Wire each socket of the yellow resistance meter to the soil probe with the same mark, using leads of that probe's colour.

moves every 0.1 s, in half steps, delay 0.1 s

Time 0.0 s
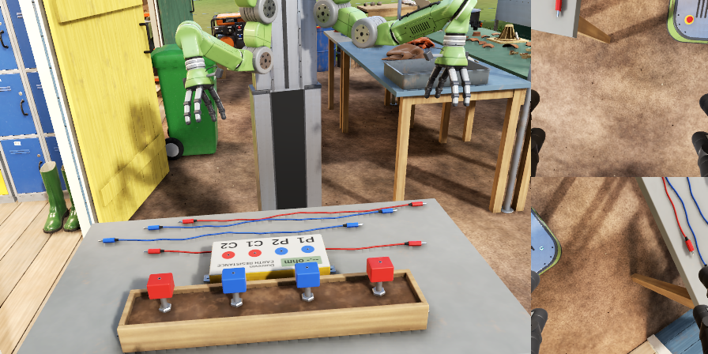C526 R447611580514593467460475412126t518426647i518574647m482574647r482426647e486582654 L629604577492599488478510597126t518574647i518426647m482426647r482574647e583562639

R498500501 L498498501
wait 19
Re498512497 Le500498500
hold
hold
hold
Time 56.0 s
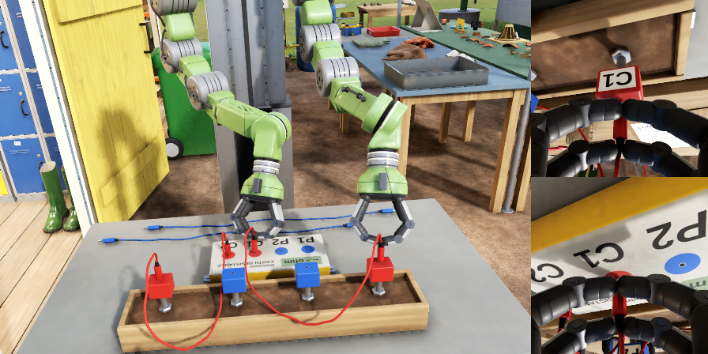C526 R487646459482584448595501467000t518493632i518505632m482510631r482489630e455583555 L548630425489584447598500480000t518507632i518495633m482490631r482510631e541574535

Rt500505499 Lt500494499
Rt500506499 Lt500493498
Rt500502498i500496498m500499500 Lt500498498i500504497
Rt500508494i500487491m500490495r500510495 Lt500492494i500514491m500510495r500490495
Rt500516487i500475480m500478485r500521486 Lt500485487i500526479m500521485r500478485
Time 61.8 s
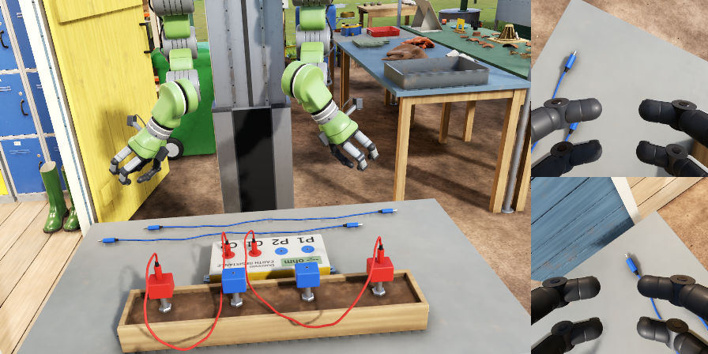C526 R402623498434575501533528590026t518479631i518521631m482521630r482478631e434585573 L552620496561579504530481407026t518521631i518479630m482479630r482522630e527584568

R444534505522474519500 L496544528517518480500
R448540504523474517500 L495548524517518480500
R455544504523476517500 L494552522517516480500
R461550502522474519500 L494556519517516480500
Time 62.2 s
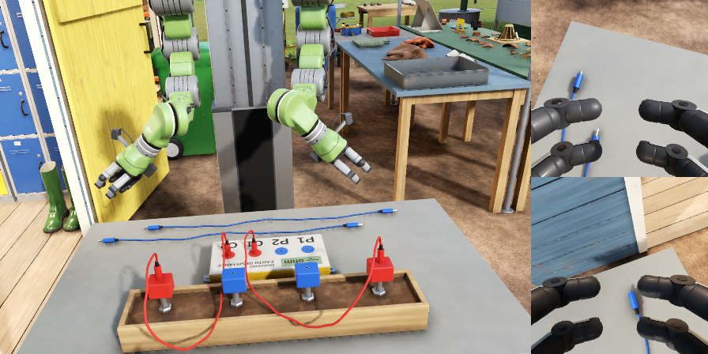C526 R392631498426567501516516597026t518479631i518521630m482521630r482478631e433589575 L551629500571570505517489402026t518521631i518479630m482479630r482522630e526589572

R466556501520474517500 L496560518517518480500
R468566501519476516500 L496570515515516484500
R474574502515480514500 L495578514512514486500
R483576500509488508500 L498578511508508491500
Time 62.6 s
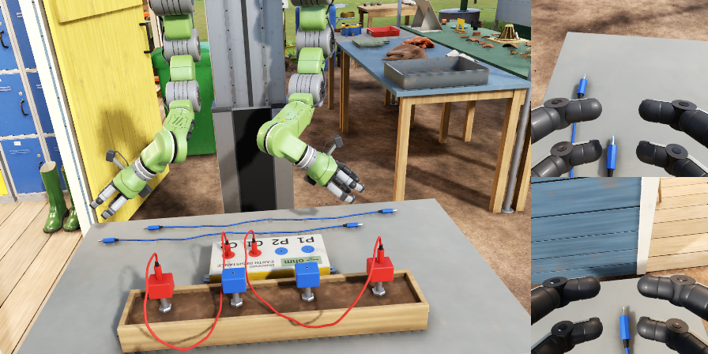C526 R384644498419558498498502600026t518479631i518521631m482521630r482478631e433593576 L550644503581559504505499400026t518521631i518479630m482479630r482522630e524593573

R491570502 L499570506
R496552501 L500552503
R500534503 L500532503
R502516503 L501514504
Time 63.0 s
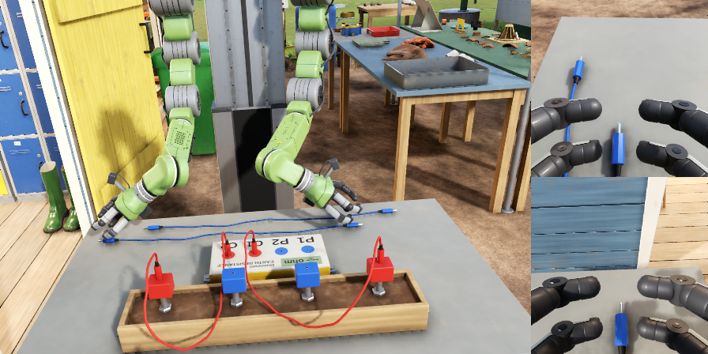C526 R383656498418557497497500600026t518479631i518521631m482521630r482478631e433595573 L550656504582558504504501400026t518521631i518479630m482479630r482522630e523594570

R502504503 L501504504
hold
hold
hold
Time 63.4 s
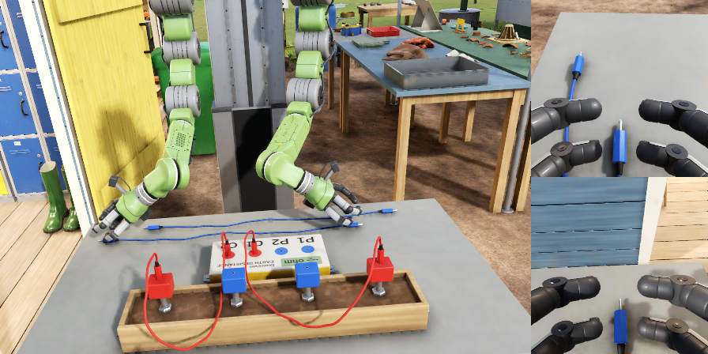C526 R383657498418557497496501600026t518479631i518521631m482521630r482478631e433595573 L550656504581558504504501400026t518521631i518479630m482479630r482522630e523594570

hold
L502500499
hold
hold
L501500502
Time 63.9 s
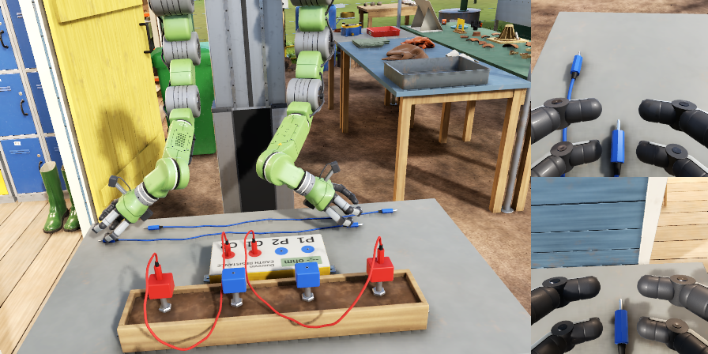C526 R383657498418557497496501600026t518479631i518521631m482521630r482478631e433595573 L550657503581558504504501400026t518521631i518479630m482479630r482522630e523594570

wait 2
R501520502t500505500i500495500m500495500r500505500 L502520503t500495500i500505500m500505500r500495500
R502538503 L502540503
R502536503i500495500m500495500r500505500 L501538502
R503522500t500503500i500495500m500495500r500505500 L500522500t500497500i500505500m500505500r500495500
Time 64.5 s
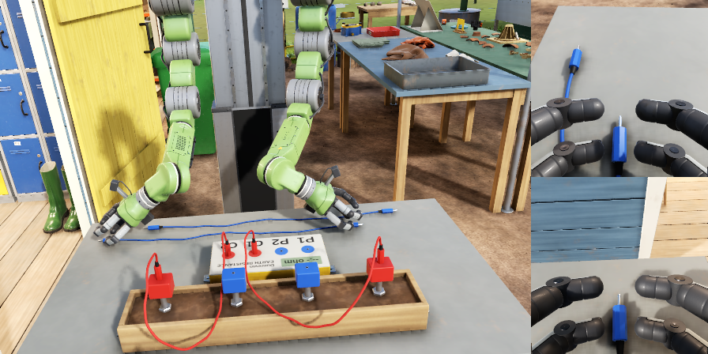C526 R383662498418557497497501600018t518483631i518517631m482517630r482482631e433596571 L551662504582558504504501400018t518517631i518483630m482483630r482518630e522595568

R501510502i500495500m500495500r500505500 L501510502i500505500m500505500r500495500
Rt500503500i500495500m500495500r500505500 L501504504t500497500i500505500m500505500
Rt500503500i500495500m500495500r500505500 Lt500497500i500505500m500505500r500495500
Rt500504500i500495500m500500501r500501500 Lt500496500i500505500m500505500r500498500
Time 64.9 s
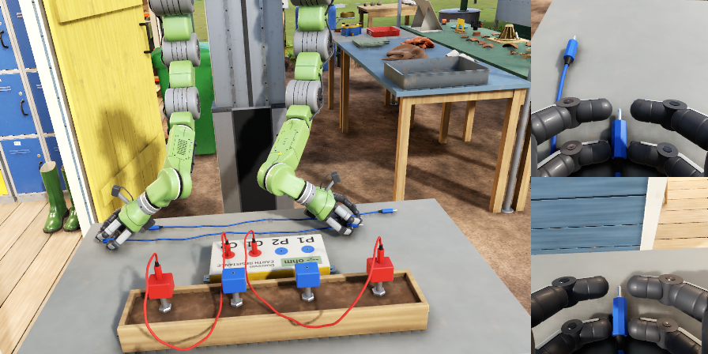C526 R383663498418557497497501600010t518486631i518512631m482513631r482486631e433596571 L550664504581558503504500400010t518514631i518488630m482487630r482514630e522595567

Rt500504500i500495500m500501500 Lt500496500i500505500m500499500r500501500
Rt500504500i500495500 Lt500496500i500505500m500499500r500501500
Rt500504500i500495500 Lt500496500i500505500
Rt500504500r500499500 Lt500496500
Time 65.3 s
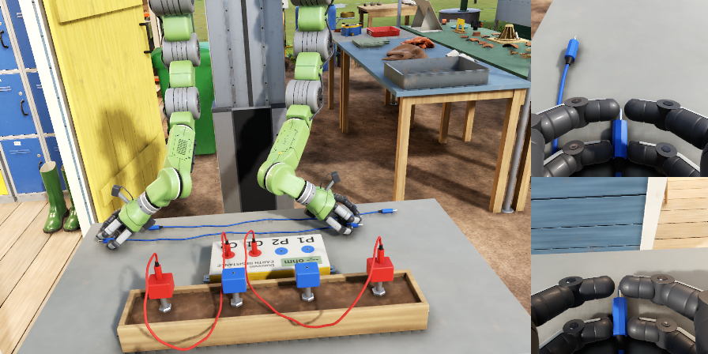C526 R383663498418557497496501600000t518490631i518507631m482513630r482487631e433596571 L551664504581558503504500400000t518510631i518493631m482487630r482514630e522595567

Rt500504500i500498500 Lt500496500i500502500
Rt500502498i500496498m500497499r500504499 Lt500499498i500504498m500503499r500498499
Rt500501498r500504499 Lt500499498
R500500503t500501498i500495497m500496499r500505499 L500502503t500498498i500505497m500504499r500497499
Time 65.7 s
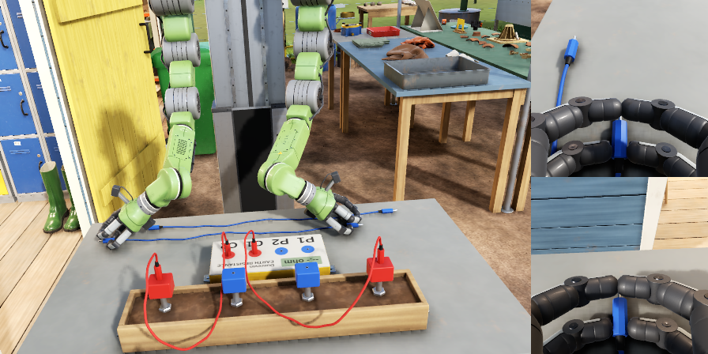C526 R383663498418557497496501600000t518492631i518505631m482513630r482487630e433596571 L551664504581558503504500400000t518508631i518495631m482487630r482514630e522595567

R500494503 L500494503i500504498
R501486502 L500486503
R501486502 L501486502r500497499
hold
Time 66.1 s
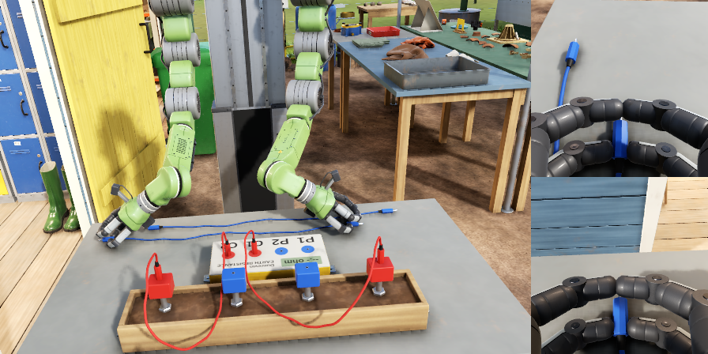C526 R383662498418558497496501600000t518492631i518504631m482513631r482488631e433596572 L550662503581558504504501400000t518508631i518496631m482488630r482514630e523595568

hold
Lt500498499i500503498
Ri500497498
R500496500 L501496502t500499499
R501476502t500501499i500499499 L500478503t500500499i500501499r500497500
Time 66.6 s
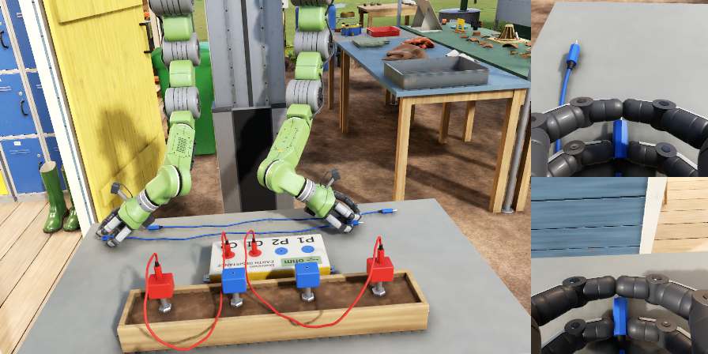C526 R383661498418557497496501600000t518492631i518504631m482513631r482488631e433596572 L551662504581558504504501400000t518508631i518495631m482488630r482514630e523595569

R503452500t500499499i500503499m500497499r500503499 L498454501t500502499i500497499m500502500
R508424497t500497500i500506500m500497500r500502500 L497426500t500502500i500494500r500496500
R511404492499502498500 L495406496497498502500t500502500m500502500r500496500e505496516
R519396486492508489500t500499500m500496499r500503499e500492500 L492400493490492510500m500503500e506488511
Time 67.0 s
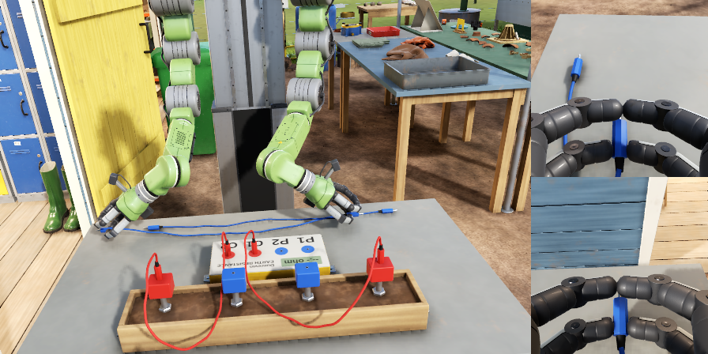C526 R384650497418558496496501600002t518490630i518508630m482513631r482488631e433594575 L550650503581558503504500400002t518510630i518492630m482488631r482513631e524594572

R524398479487514480500i500501500m500496499 L490402490486486518500r500496499
R531402471483518475500m500495498r500504498 L488408487483482523500t500499500m500504499r500495499
R537406467482520473500r500505498 L482416483482482526500m500505498r500495498
R544412462482520473500m500495498 L480424480482482526500r500495498
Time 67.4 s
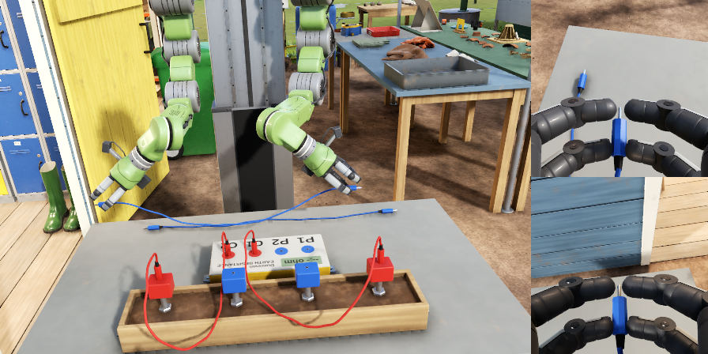C526 R390629492428569498507511599004t518490630i518510630m482512632r482487632e433589570 L547630501571570503514490402005t518510631i518490631m482487632r482512632e525588572

R549420458482520473500m500494498r500506498 L477430480482482526500m500506497r500494497
R555428453481520472500r500506497 L475438477482482526500
R560432450481520472500m500493497 L471444475482482526500m500507496
R563440447482520473500r500507496 L469452473482482526500r500494496
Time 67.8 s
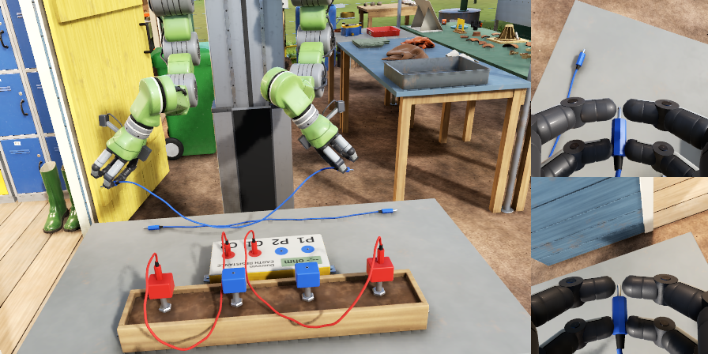C526 R402613483443582497524521595004t518490630i518510630m482512632r482488632e434580558 L541617495556583501529481406004t518510631i518490631m482487632r482512632e525580567

R566446445482520473500m500493496 L467458473481480527500r500493496
R571452444479520473500 L465466471481480527500m500508496
R574458442479518473500m500492495r500508496 L464472469479482526500r500493496
R574466439481518472500 L463478468481484524500
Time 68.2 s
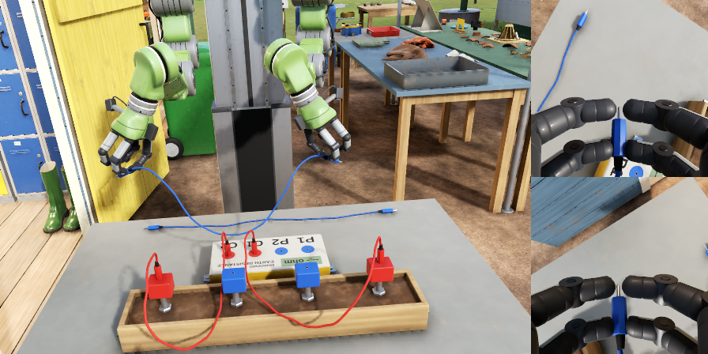C526 R417602470458591492542527586004t518490630i518510630m482512632r482488631e436569547 L533609489539592496546476415004t518510631i518490631m482488632r482512632e525574563

R574472439481518472500 L462484466482484526500m500509495r500492495
R574478439479518473500 L462492466481482527500
R576486438479518473500m500491495r500509495 L461500469481482527500
R576492438479518473500e513476468 L461506469481482527500m500510495r500491495
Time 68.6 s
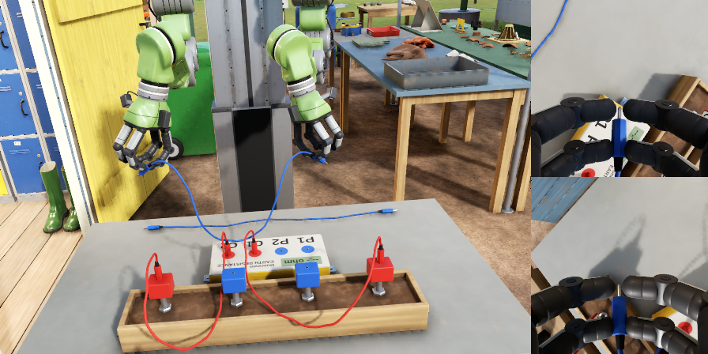C526 R433597457475596484559528576004t518490630i518510630m482512631r482488631e439562538 L525606481523596486562475425004t518510631i518490631m482488631r482512631e525573560

R575498440478518471500r500510495 L461510469481482527500
R572506443478518471500 L461516469479482526500
R569512442479518473500 L463522471479484526500m500511494
R566518445479518473500m500490494r500511494 L465528471479484526500r500490495
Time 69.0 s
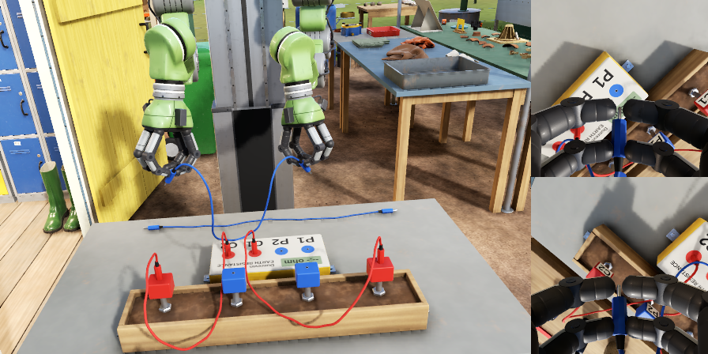C526 R450597443492596473574524563004t518490630i518510630m482512631r482488631e443560533 L516609473507596475575478438004t518510631i518490631m482488631r482512631e525576561

R563524447478518471500 L467534473481484527500
R559532453478518471500 L468542474481482527500r500490494
R555540456479518473500 L469546476478482527500m500512494
R550546460479518473500m500489494r500512494 L474552479478482527500r500489494
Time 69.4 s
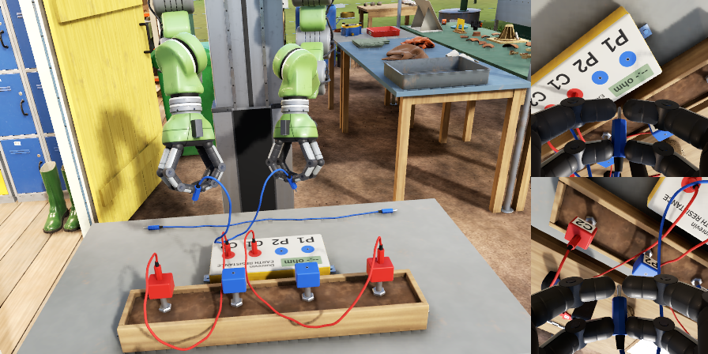C526 R464603431506592460586515549004t518490630i518510630m482512631r482488631e445563531 L508617466493592461586486451004t518510631i518490631m482488631r482512631e526583564

R545550463478518474500 L477558483479482526500m500512493
R538558471478520474500m500489493 L479564486479482526500
R530566477479518476500r500513493 L482568489481484524500m500513493r500488494
R521570484485512484500m500488493 L487572492488490517500
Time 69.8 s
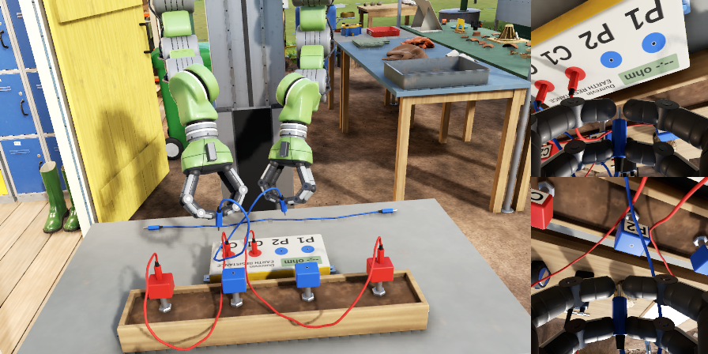C526 R474616423517582445594502533004t518490630i518510630m482512631r482488631e446570532 L502632461481582445594499466004t518510631i518490631m482488631r482512631e527590571

R513564490491504492500 L492568496493496508500r500488493
R506552495 L494552499
R500536500r500514492 L497534502m500513492r500487493
R500516503m500487492 L500516503m500514492
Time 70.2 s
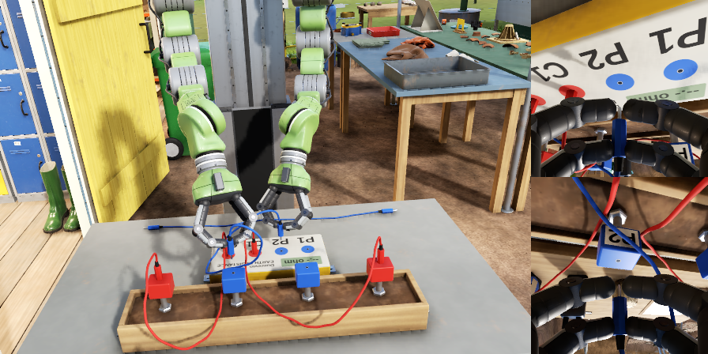C526 R477627421519579442595500531004t518490630i518510630m482512631r482488631e446574532 L501643460479579443595501467004t518510631i518490631m482488631r482512631e527593572

hold
Lr500486492
Rr500515492
R498498501m500486492
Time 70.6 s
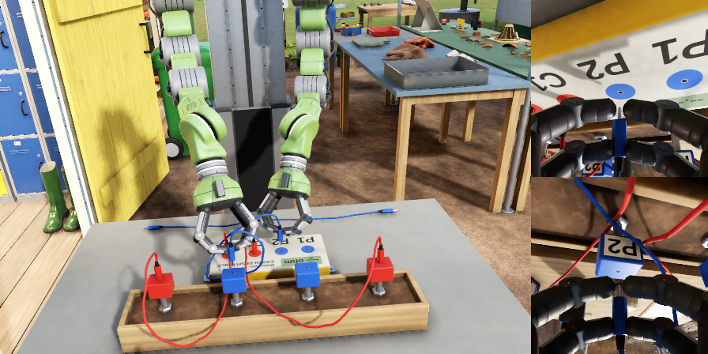C526 R477627421519579442595500531004t518490630i518510630m482512631r482488631e446574533 L501644460479579443594501467004t518510631i518490631m482488631r482512631e527593572

hold
R498504501499500498500r500515491 L500504503497500500500m500515491r500485491
R498514501496502498500m500485491 L500514503494500499500
R498518501495502496500r500516491 L501518504494500499500
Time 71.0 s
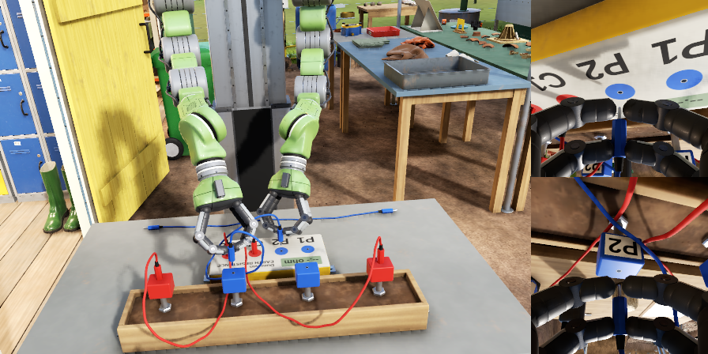C526 R476629420519578441595500531004t518490630i518510630m482512631r482488631e446575533 L501645460480578441594500467004t518510631i518490631m482488631r482512631e528593573

R500514500 L500514503m500516491
R500510500r500516490 L500510503r500484491
R500510503 L500510500m500516490
R500510503m500484490 L501510502508500497500r500484490
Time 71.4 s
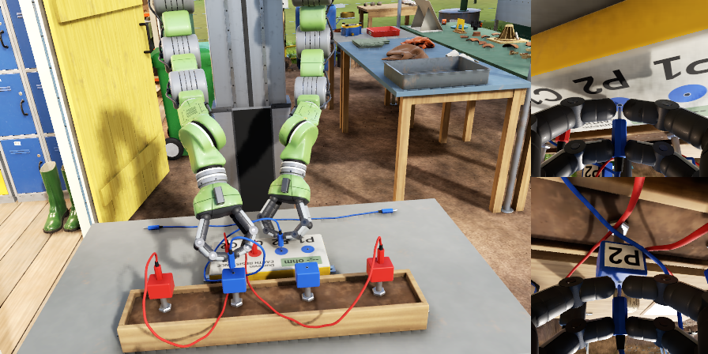C526 R476632420520577440595499531004t518490630i518510630m482512631r482488631e446576533 L501648460480578440594500467004t518510631i518490631m482488631r482512631e528594573

R500510503r500517490 L501506504522500493500
R498512504507500502500e502502496 L499504506533500490500r500483490e487462442
R498514504518500507500e507476470 L501506504538500487500m500517490e491472462
R498512504520498507500m500483490r500517489 L501506504530500490500
